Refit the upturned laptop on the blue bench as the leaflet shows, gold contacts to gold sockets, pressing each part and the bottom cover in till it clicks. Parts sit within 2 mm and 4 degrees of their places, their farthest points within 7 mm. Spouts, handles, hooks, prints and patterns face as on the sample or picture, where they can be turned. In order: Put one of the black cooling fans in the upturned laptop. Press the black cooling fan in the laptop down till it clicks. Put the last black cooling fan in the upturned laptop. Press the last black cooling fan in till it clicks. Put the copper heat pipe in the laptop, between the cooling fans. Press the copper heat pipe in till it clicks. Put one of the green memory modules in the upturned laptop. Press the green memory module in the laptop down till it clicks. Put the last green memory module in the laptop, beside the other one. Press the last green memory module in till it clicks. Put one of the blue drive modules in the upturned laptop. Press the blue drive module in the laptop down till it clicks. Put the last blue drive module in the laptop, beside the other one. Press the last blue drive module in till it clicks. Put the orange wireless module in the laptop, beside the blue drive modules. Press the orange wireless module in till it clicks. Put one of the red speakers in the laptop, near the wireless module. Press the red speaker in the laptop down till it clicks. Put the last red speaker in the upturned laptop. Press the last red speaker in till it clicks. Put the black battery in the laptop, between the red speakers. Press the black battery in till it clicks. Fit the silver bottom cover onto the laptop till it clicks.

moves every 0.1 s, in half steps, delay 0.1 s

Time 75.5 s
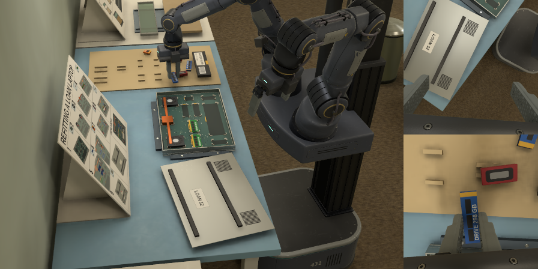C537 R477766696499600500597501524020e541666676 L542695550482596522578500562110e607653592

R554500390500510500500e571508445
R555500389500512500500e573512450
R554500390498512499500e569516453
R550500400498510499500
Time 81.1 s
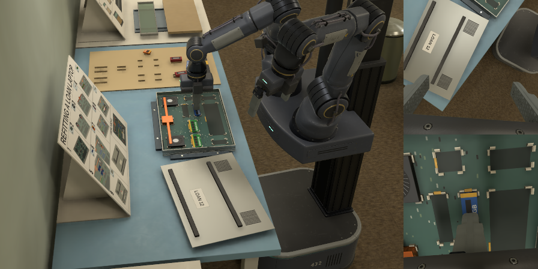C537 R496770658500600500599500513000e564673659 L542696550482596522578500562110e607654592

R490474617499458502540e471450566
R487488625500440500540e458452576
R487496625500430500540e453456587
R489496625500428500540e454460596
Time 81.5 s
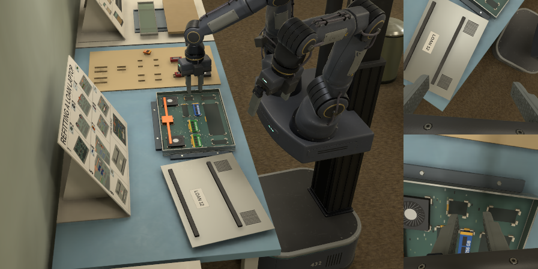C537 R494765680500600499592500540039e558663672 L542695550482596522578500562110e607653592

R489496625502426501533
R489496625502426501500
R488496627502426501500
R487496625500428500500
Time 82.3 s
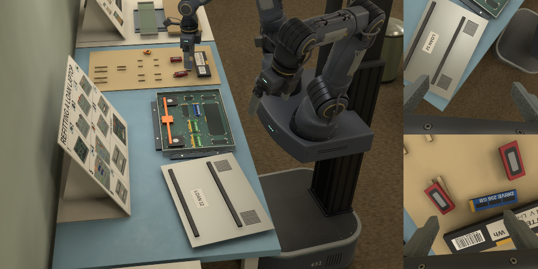C537 R488764730500600499514501599087e545653715 L542695550482596522578500562110e607653592

R498498525502492501500e494502508
R501498509e497500501
R501500503500500500500e499500497
hold
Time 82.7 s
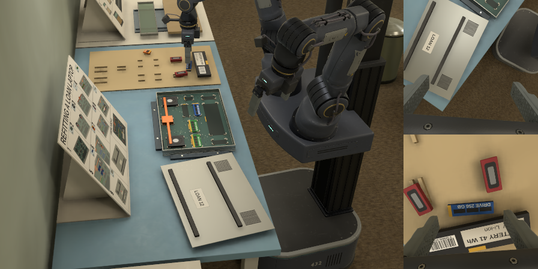C537 R488763737500600500504500600087e544653718 L542695550482596522578500562110e607653592

hold
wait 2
R503500499
hold
hold
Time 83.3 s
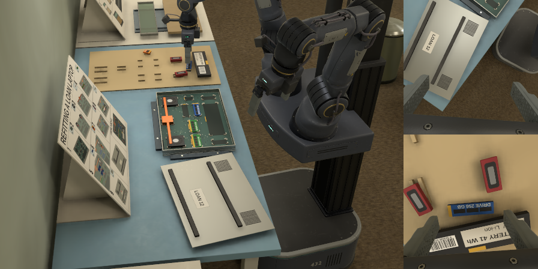C537 R488764737500600500504500600087e543653718 L542695550482596522578500562110e607653592

hold
R500500500500500500494
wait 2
R502498501
hold
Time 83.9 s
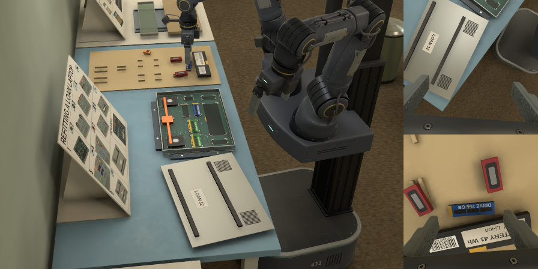C537 R488764737500600500504500600081e543654718 L542695550482596522578500562110e607653592

hold
R502506501
R502520501
R502530501
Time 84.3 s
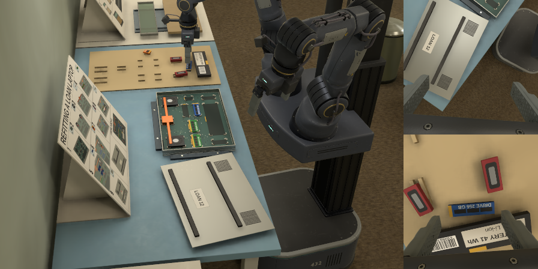C537 R488764737500600500504500600081e543654718 L542695550482596522578500562110e607653592

R501534503
R502532501
R502528501
R502520501
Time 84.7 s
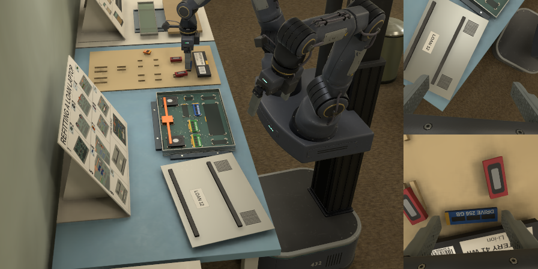C537 R488771737500600500504500600081e538656717 L542695550482596522578500562110e607653592

R502512501
hold
R500500500
R500500500499500502460
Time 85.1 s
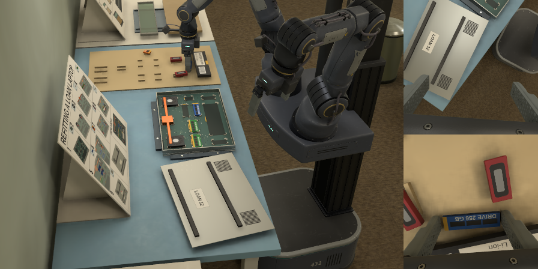C537 R488774737500600500504500600081e535657716 L542695550482596522578500562110e607653592

R502500501499500502460
R502500501500500500460
hold
hold
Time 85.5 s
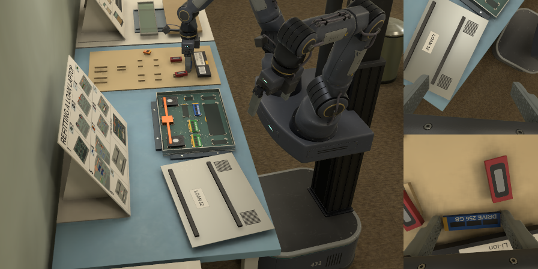C537 R488774737500600500504500600075e536657717 L542695550482596522578500562110e607653592

R501498503500500500490
R501498503500500500490
R502498501499500502490
hold
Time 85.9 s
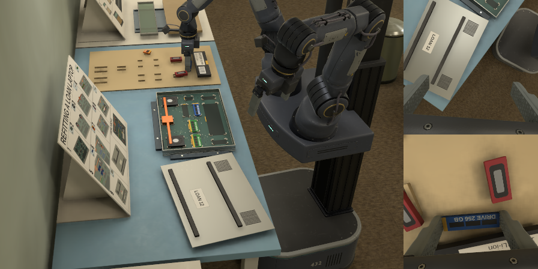C537 R488774737500600500504500600075e535657716 L542695550482596522578500562110e607653592

R502500501500500500500
hold
hold
hold
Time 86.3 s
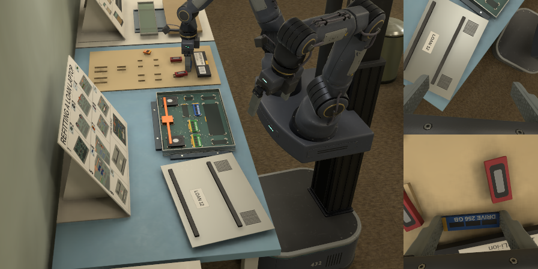C537 R488774737500600500504500600075e535657717 L542695550482596522578500562110e607653592

R502476494
R502456486500498500500
R501458466500488500500
R500472448500476500500
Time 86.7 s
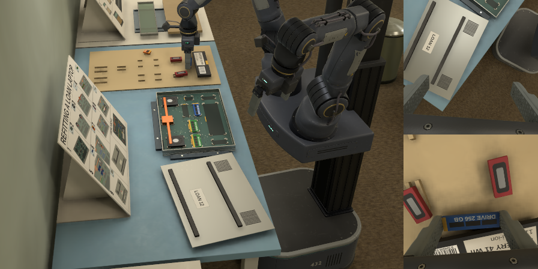C537 R488768735500600500502500600075e539655717 L542695550482596522578500562110e607653592

R500486437500456500500e518494488
R501492435500438500500e512496492
R500496437500424500500e506498500
R501498435498412499500e503498508
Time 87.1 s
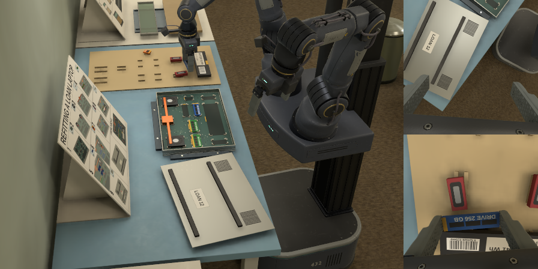C537 R487766722500600500468500595075e544653715 L542695550482596522578500562110e607653592

R501498435498406499500e500500506
R500498437498406499500
R499500435500404500500
R499500435499404502500
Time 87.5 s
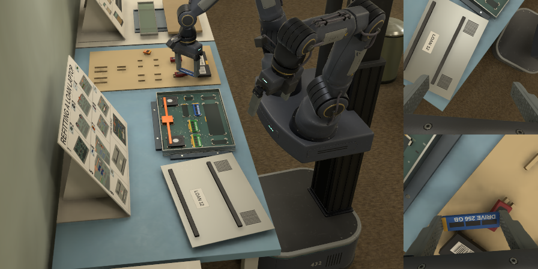C537 R487766708501600500415501553075e544653716 L542695550482596522578500562110e607653592

R501498435497404501500
R501498435498404499500
R501500435498406499500
R499500435498404499500e483508484
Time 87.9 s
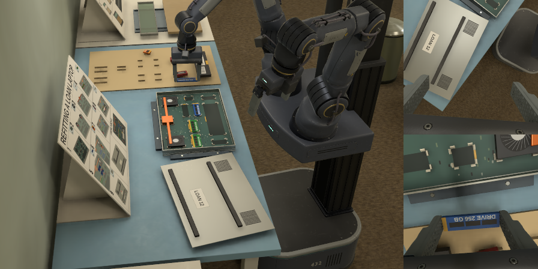C537 R487766694501600500401501486075e541654716 L542695550482596522578500562110e607653592

R500498437498406499500
R501498435499404502500
R501498435499404502500
R501498435498406499500
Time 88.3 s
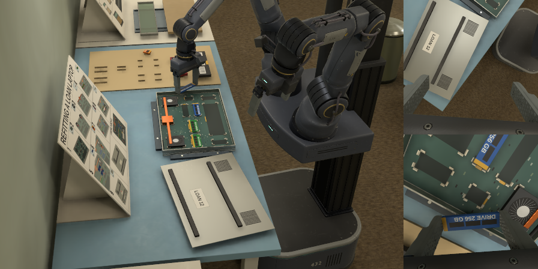C537 R487766679501600500440501420075e536657712 L542695550482596522578500562110e607653592

R501500435498410499500
R500500437498414499500e477514477
R500502437498430499500
R500504437498446499500
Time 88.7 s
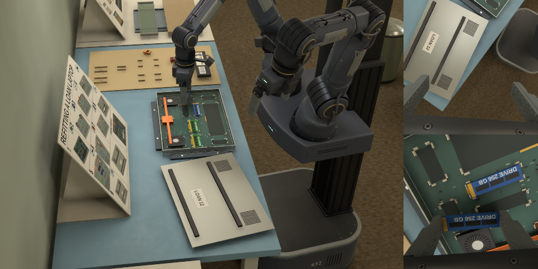C537 R487766665502600500495500400075e531660708 L542695550482596522578500562110e607653592

R500508448497468501500
R501512461497482501500
R502508479
R500502494
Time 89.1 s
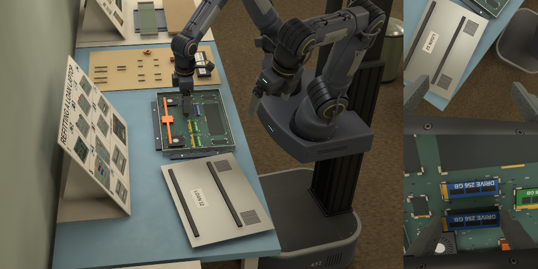C537 R487768656502600500512500401075e528663703 L542695550482596522578500562110e607653592

hold
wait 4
R500498504
hold
hold
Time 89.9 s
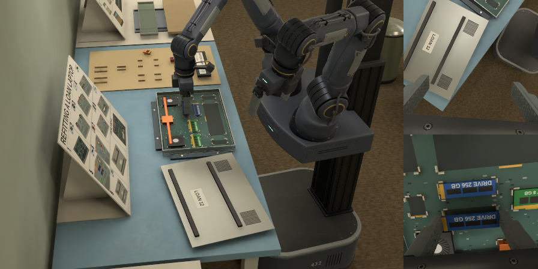C537 R486768656501600499512499401075e528662703 L542695550482596522578500562110e607653592

hold
R504508502501500503500
R504514502
R504516502501500503500
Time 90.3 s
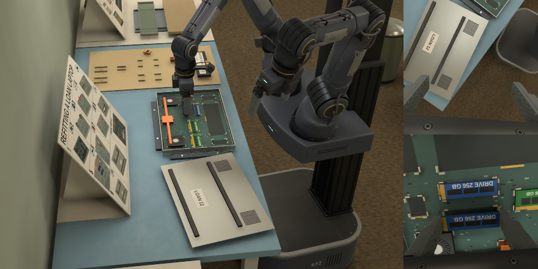C537 R487769657501600500512500401075e528663703 L542695550482596522578500562110e607653592

R502514501
R502510501
R501506503500500500510
R501502503500500500507
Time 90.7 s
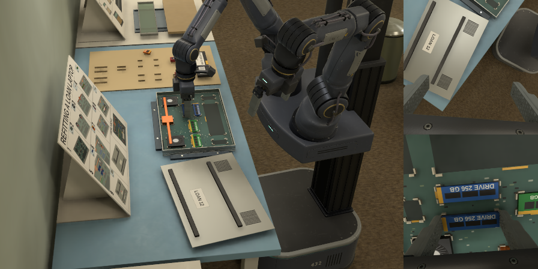C537 R487772656500600500512500401075e527663701 L542695550482596522578500562110e607653592

hold
hold
hold
R501494503
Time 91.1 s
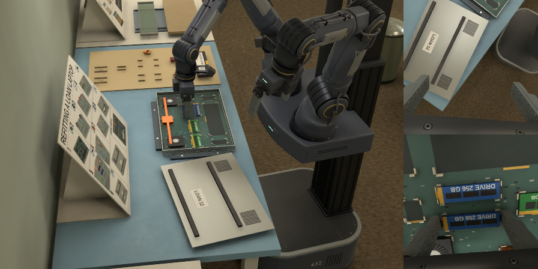C537 R487772656500600500512500401082e527663701 L542695550482596522578500562110e607653592

R501488503
R500484500
R500486500500500500471
R499492502
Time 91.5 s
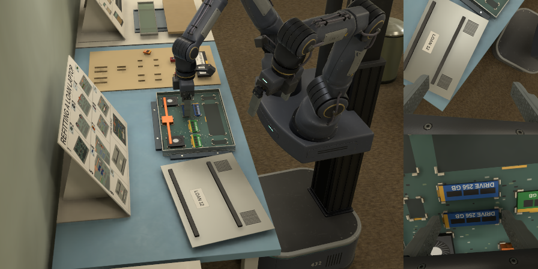C537 R487770656500600501512501401082e528663702 L542695550482596522578500562110e607653592

R497498501
R497502501
R499506502
R501508503
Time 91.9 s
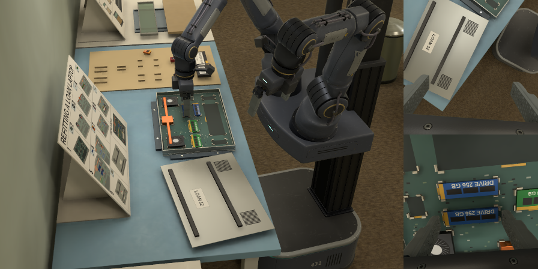C537 R486770656500600501512501401082e528663702 L542695550482596522578500562110e607653592

R501508503
R502506501
R502506501
hold
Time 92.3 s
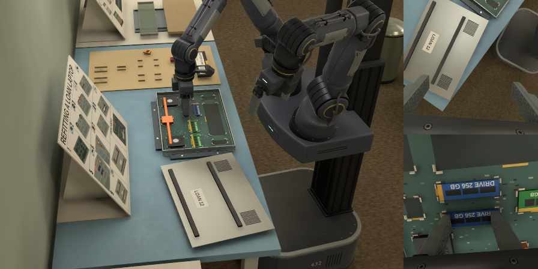C537 R486771656500600500512500401053e527664702 L542695550482596522578500562110e607653592

hold
R503510503
R503516503
R503522503
R503526503
R503528503
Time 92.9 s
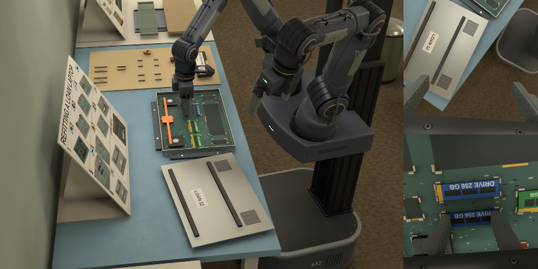C537 R486771656500600500512500401053e527664702 L542695550482596522578500562110e607653592

R503530503
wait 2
R501502507
R498478516501500498486
R481462555500508500500e518480536
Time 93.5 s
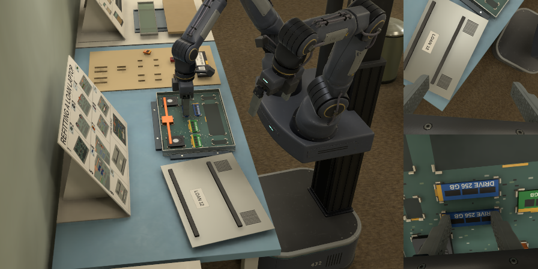C537 R486771656500600500512500401053e527664702 L542696550482596522578500562110e607654592

R465460594499522502500
R457474621499542502500
R456488622500558500500
R452494625500572500500
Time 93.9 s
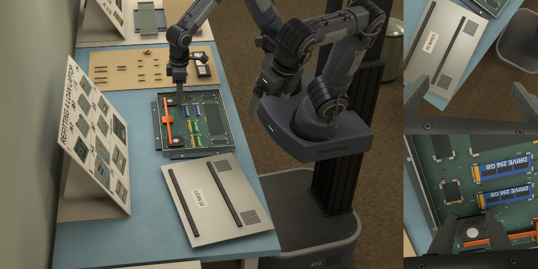C537 R480765673500600500496500400039e530660712 L542695550482596522578500562110e607653592

R452496625500580500500
R454494626500582500500
R455494624502580501500e492506518
R452496625502578501500e486510514
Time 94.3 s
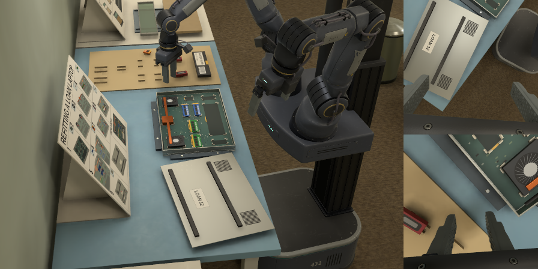C537 R470764699500600500444500417039e530660720 L542695550482596522578500562110e607653592

R453496623502578501500e477514514
R454496626500582500500e472520516
R453494623500580500500
R453494623502580501500
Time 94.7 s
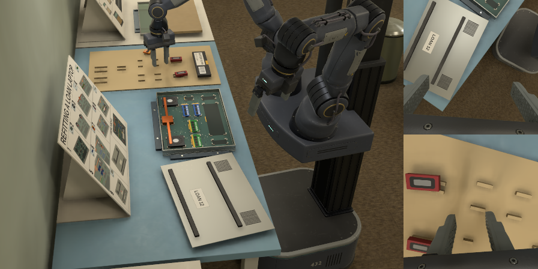C537 R459763725500600500407500462039e526663724 L542695550482596522578500562110e607653592

R453494623502578501500
R458496617499568502500
R462496608499556502500
R470496583502536501500
